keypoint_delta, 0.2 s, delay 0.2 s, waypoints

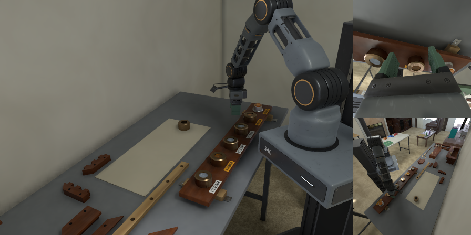R 236 571 1198, 0 100 0, 10 0 99, 70. Base. Camera 1474, -3 45 89, 100 6 0

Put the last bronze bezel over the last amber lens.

R365500514588500550407500448 B500500500
